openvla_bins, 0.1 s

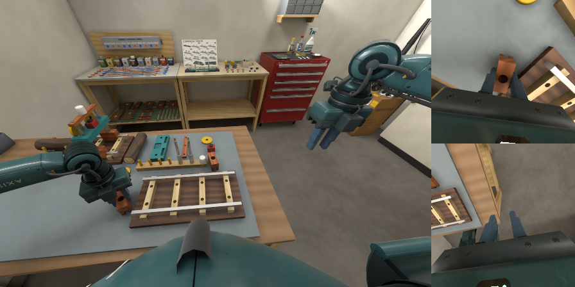R 286 3 403, 0 74 67, 100 -5 6, 30. L -311 187 478, 0 74 67, 86 -34 38, 29. Base. Camera 511, 0 -74 -67

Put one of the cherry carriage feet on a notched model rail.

128 128 128 128 128 128 68 128 119 120 128 122 124 46 128 128 128
